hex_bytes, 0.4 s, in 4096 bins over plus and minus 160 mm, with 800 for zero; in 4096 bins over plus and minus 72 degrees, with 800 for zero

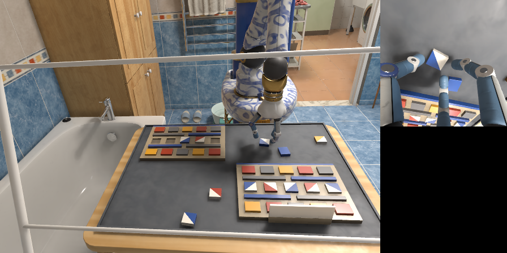R 236 546 795, 0 100 0, 95 0 -31, 44, tips 0 -45 147, 21 12 146, -18 11 147. Base. Camera 593, -4 52 85, 100 8 0

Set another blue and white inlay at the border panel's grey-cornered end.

7FE807803800800800A1080078B8008008008007D981C7FF800800800
